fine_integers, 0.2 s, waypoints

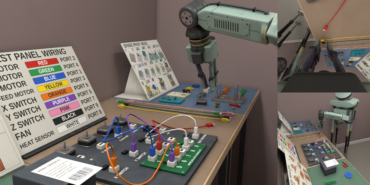R 603 -124 1008, -35 -21 -91, 63 -77 -6, 20. Base. Camera 1065 800 1199, -23 -95 -22, -97 23 0
60272,-12363,100821,28133,10297,-6257,2007,0,0,0

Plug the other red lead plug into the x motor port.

58795,-14085,100293,27201,12350,-7587,2008,1,-3,0
